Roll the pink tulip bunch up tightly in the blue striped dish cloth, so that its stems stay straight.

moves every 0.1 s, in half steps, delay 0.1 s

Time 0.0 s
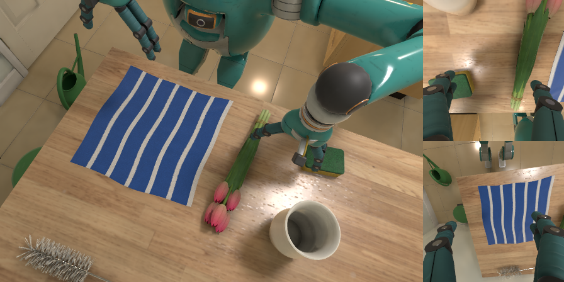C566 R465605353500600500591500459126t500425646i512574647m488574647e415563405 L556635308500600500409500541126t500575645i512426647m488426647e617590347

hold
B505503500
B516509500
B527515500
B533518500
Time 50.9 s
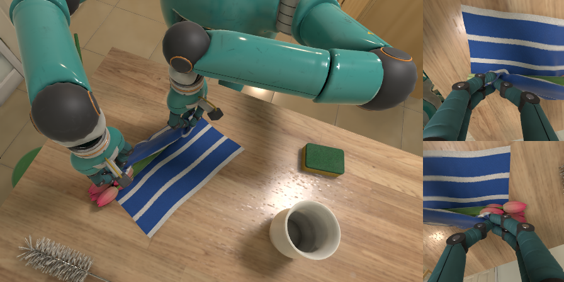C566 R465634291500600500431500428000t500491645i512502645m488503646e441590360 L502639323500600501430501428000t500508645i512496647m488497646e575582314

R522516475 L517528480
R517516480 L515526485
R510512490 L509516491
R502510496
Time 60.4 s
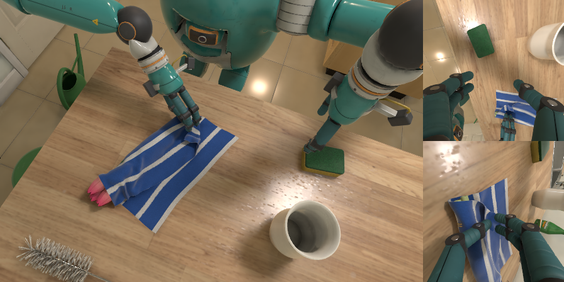C566 R498643327546573449549431446004t500489646i512510647m488510647e401596382 L563610308500600500444500417070t500544645i512458647m488457647e622585337

R485504519
R490506510503504499500t500494501
R498506499503502499500
R510508490500496500500
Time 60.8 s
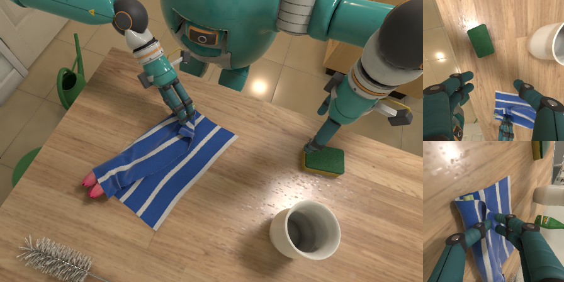C566 R496643330544573448546431444003t500489645i512510647m488510647e400596384 L563610308500600500444500417070t500544645i512458647m488457647e622585337

R520508479496492495500
R526508473491492491500t500494502
R530508469490490490500
R534510466492488494500
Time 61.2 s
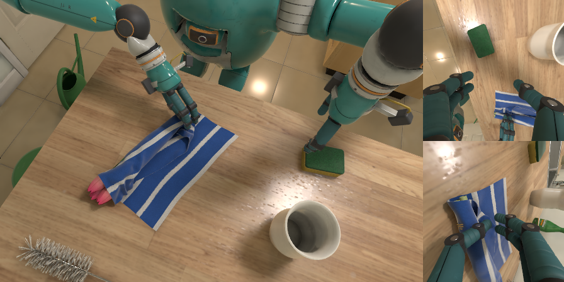C566 R501643325550569447546427450004t500488645i512510647m488510647e402600381 L563610308500600500444500417070t500544645i512458647m488457647e622585337

R535512464496488495500
R534514466499490497500
R531512471498492499500
R524508476498494499500
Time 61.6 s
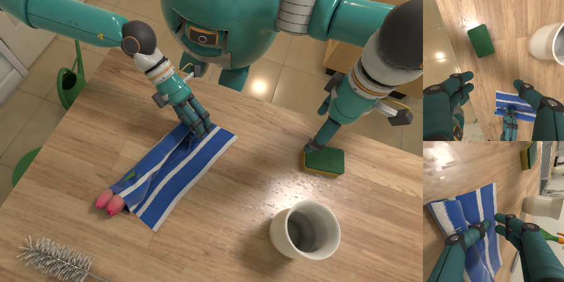C566 R508643319556566450549425455005t500488646i512510647m488510647e407601375 L563610308500600500444500417070t500544645i512458647m488457647e622585337

R517494482498496499500t500496501
R506478489500498500500
R486468509502500501500t500499500
R468466526504502505500t500504499 L499498502
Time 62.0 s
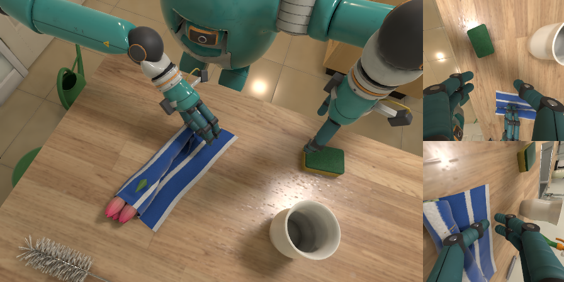C566 R511640316556567452550426455009t500484647i512510647m488510647e409599374 L563610308500600500444500417070t500544645i512458647m488457647e622585337

R464474533509502509500
R468482526510502512500t500504499
R484490514
hold
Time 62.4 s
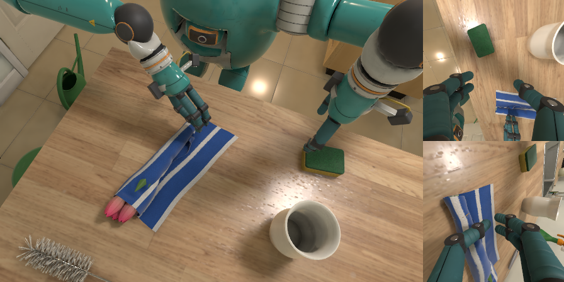C566 R503635322551573455554432451005t500488646i512510647m488510647e406593379 L563610308500600500444500417070t500544645i512458647m488457647e622585337

R500500500
hold
R500504500
R500518500500492500500
R499534502500484500500
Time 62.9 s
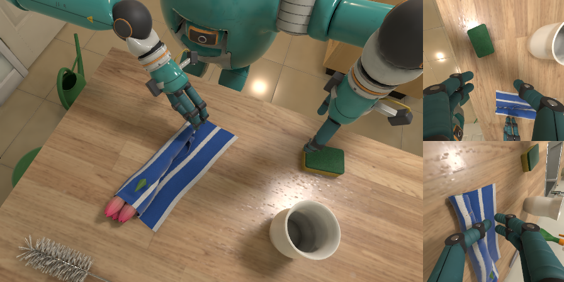C566 R503636323552573456556432452005t500488646i512510647m488510647e405595379 L563610308500600500444500417070t500544645i512458647m488457647e622585337

R499542502500482500500
R499538502498484499500
R500522500
Rt500499500
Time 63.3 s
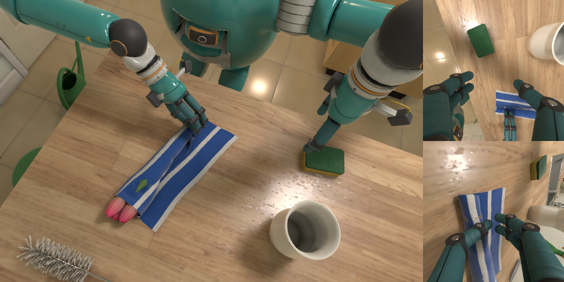C566 R503643323557573461560431459001t500492645i512510647m488510647e404600378 L563610308500600500444500417070t500544645i512458647m488457647e622585337

hold
Rt500496501
R501504498500498500500t500495502
R508508493501496498500t500494502
R518510487499494497500
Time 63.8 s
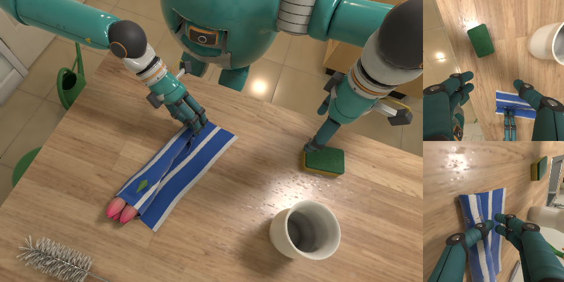C566 R504643323557573462560431460001t500492644i512510647m488510647e404601378 L563610308500600500444500417070t500544645i512458647m488457647e622585337

R527508483495492493500t500493503
R533508481494492490500t500492503
R536510479496492491500
R538512479498490492500t500491503
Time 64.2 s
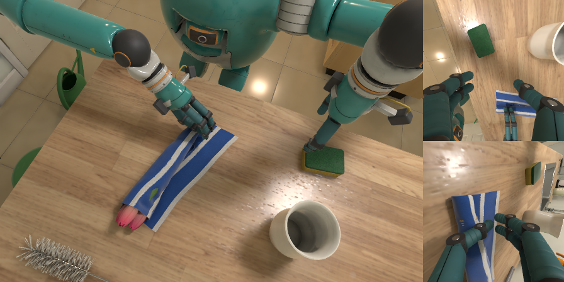C566 R510643319563568463559427466001t500492644i512510647m488510647e408605374 L563610308500600500444500417070t500544645i512458647m488457647e622585337

R542512481498490495500t500491503
R542512481499490497500t500491503
R538516484501492498500t500491503
R532510487501494498500
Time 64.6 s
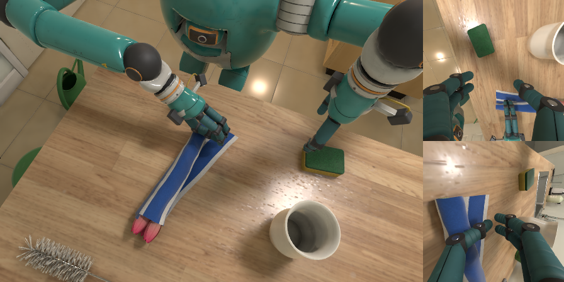C566 R519643315568566468560425471004t500489646i512510647m488510647e415608368 L563610308501600500444500417070t500544645i512458647m488457647e622585337

R521494491
R509478496t500495501
R488468505501500503500t500498500
R470466514502500508500t500504498
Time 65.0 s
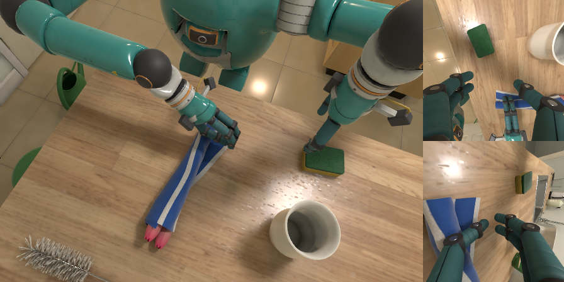C566 R522640314568567470561426472010t500482648i512510647m488510647e417606367 L563610308500600500444500417070t500544645i512458647m488457647e622585337

R464474517505498512500t500506498
R467482514505498512500t500506498
R482488508
R495496504501500503500
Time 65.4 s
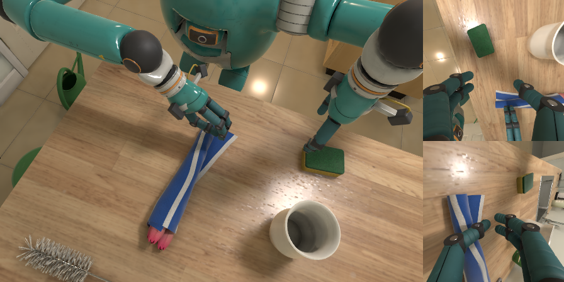C566 R515635317563573472566431470005t500488646i512510647m488510647e414601370 L563610308500600500444500417070t500544645i512458647m488457647e622585337

hold
hold
R498504499
R496520500
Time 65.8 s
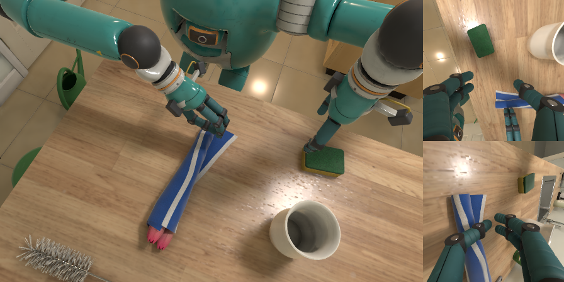C566 R515635318562573472567432470004t500489645i512510647m488510647e414601370 L563610308500600500444500417070t500544645i512458647m488457647e622585337

R495536502500498500500
R494542503
R494536503500498500500
R495522502500498500500
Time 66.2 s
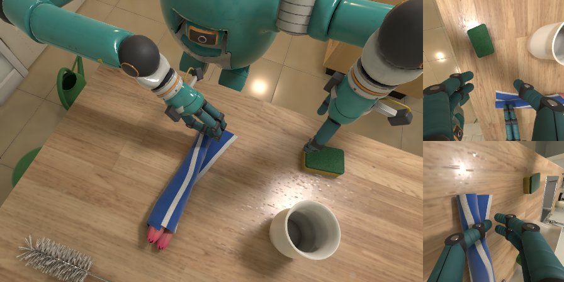C566 R514642318562573473567432471004t500489645i512510647m488510647e412606370 L563610308500600500444500417070t500544645i512458647m488457647e622585337

hold
Rt500496502
Rt500494502
R503506499t500493503
R512508495501496498500
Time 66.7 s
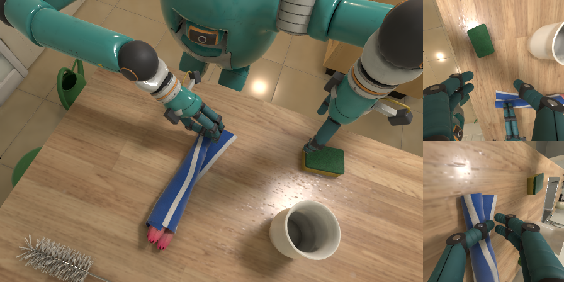C566 R513643318563573473567432471000t500493644i512510647m488510647e412606370 L563610308500600500444500417070t500544645i512458647m488457647e622585337

R524510490500494496500t500492503
R533510488499492493500t500491503
R539508487497490489500
R543510487495490488500t500490504
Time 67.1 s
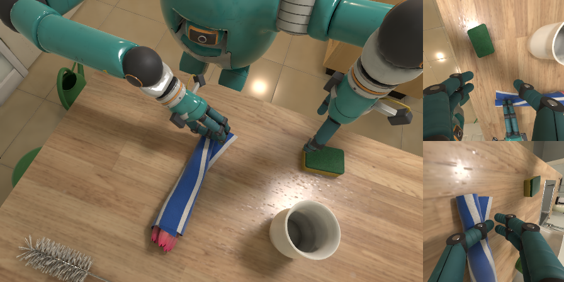C566 R519643316567570476566429475001t500492644i512510647m488510647e416610367 L563610308500600500444500417070t500544645i512458647m488457647e622585337

R545512488497490489500
R549514490500488496500t500490503
R549516490501488498500t500490503
R545514492501490498500
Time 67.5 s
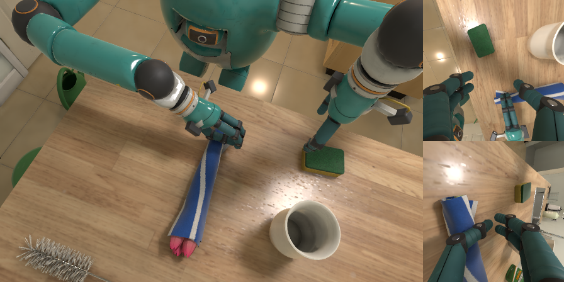C566 R529643314572566480564425482003t500489646i512510647m488510647e425614363 L563610308501600500444500417070t500544645i512458647m488457647e622585337

R537510495501494498500
R527494496
R513480498t500496500
R487470502500500500500t500499499
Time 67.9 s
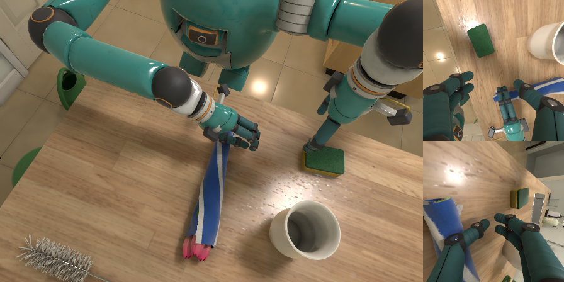C566 R535641313572567484565426484010t500482648i512510647m488510647e430613360 L563610308501600500444500417070t500544645i512458647m488457647e622585337

R466468509501500507500t500505498
R459474510502500513500t500507498
R464482508504500514500
R479490505
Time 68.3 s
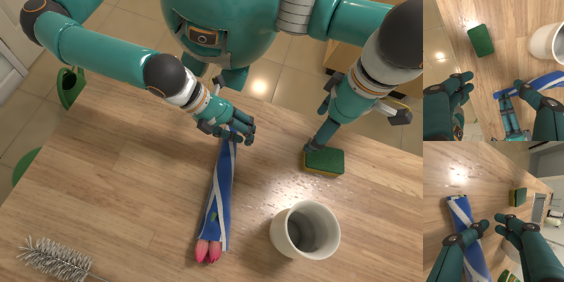C566 R528636314568572484570430484006t500487646i512510647m488510647e426607362 L563610308500600500444500417070t500544645i512458647m488457647e622585337

hold
hold
hold
hold
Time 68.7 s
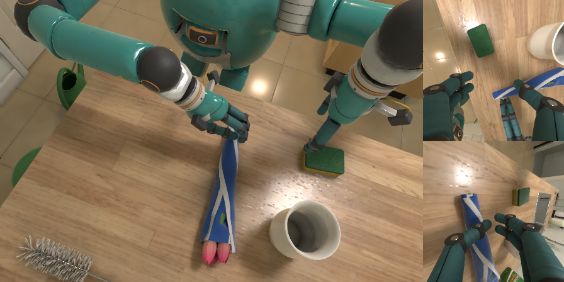C566 R527635315567573485571432483004t500488646i512510647m488510647e426607362 L563610308500600500444500417070t500544645i512458647m488457647e622585337

hold
hold
hold
hold
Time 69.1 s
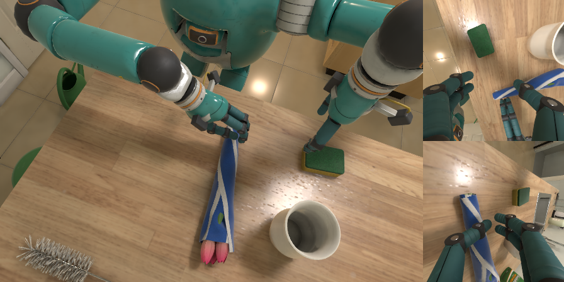C566 R527635315567573485571432483004t500488646i512510647m488510647e426607362 L563610308500600500444500417070t500544645i512458647m488457647e622585337

hold
hold
hold
hold
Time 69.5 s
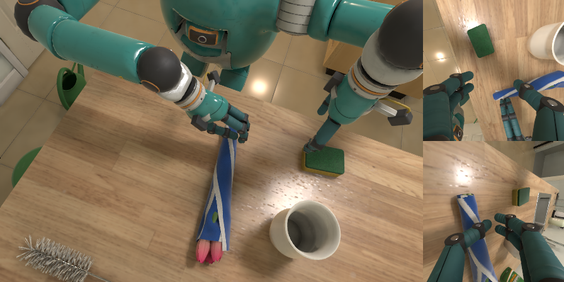C566 R527635315567573485571432483004t500488646i512510647m488510647e426607362 L563610308500600500444500417070t500544645i512458647m488457647e622585337

hold
R488476501t500498500i500503500m500503500
R474452502501500503500t500490500i500511500m500511500
R455446503501500507500t500481500i500519500m500519500
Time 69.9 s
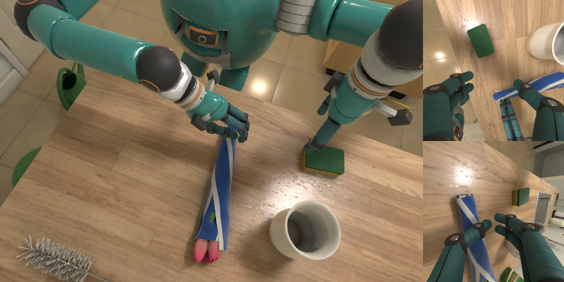C566 R525631315566573485571432483006t500487646i512511647m488511647e425604363 L563610308500600500444500417070t500544645i512458647m488457647e622585337

R438452506501498514500t500475500i500525500m500525500
R420454505502498522500t500476500i500524500m500524500e477448522
R409452506505500525500i500517500m500517500
R401452507504500527500
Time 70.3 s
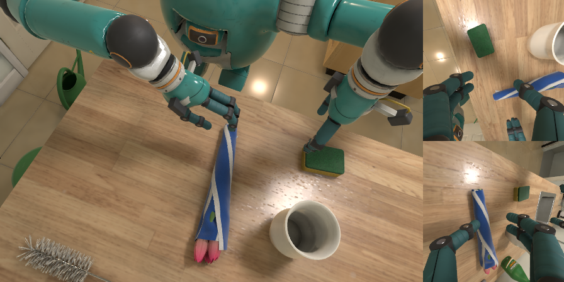C566 R510621316557581486579441483059t500461646i512537647m488537647e420595368 L563610308500600500444500417070t500544645i512458647m488457647e622585337

R406456507505500525500
R423464504505500521500
R446474503503500515500
R471486503
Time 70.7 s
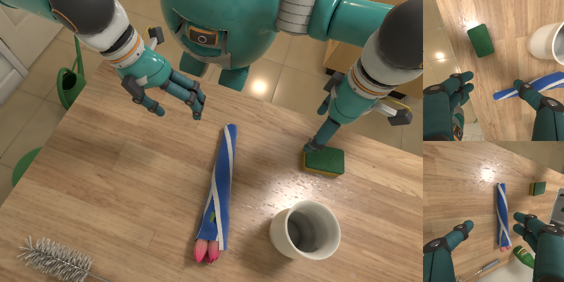C566 R491612317543589489587455481070t500456646i512543647m488543647e417588372 L563610308500600500444500417070t500544645i512458647m488457647e622585337

hold
hold
hold
R501500498
hold
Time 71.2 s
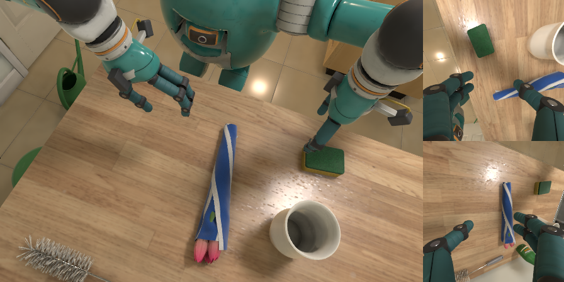C566 R489611318541590489588457481070t500456646i512543647m488543647e416587372 L563610308500600500444500417070t500544645i512458647m488457647e622585337

hold
hold
hold
hold
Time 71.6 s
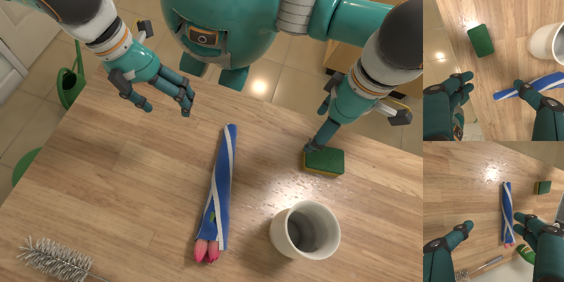C566 R489611318541590489588457481070t500456646i512543647m488543647e416587372 L563610308500600500444500417070t500544645i512458647m488457647e622585337

hold
hold
hold
hold
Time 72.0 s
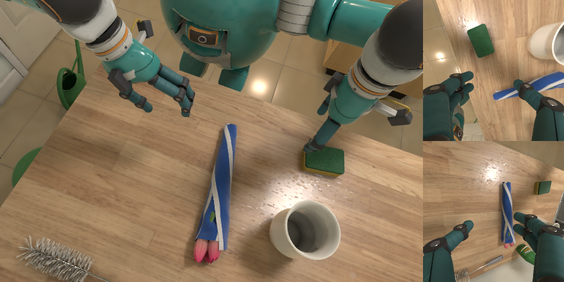C566 R489611318541590489588457481070t500456646i512543647m488543647e416587372 L563610308500600500444500417070t500544645i512458647m488457647e622585337

done
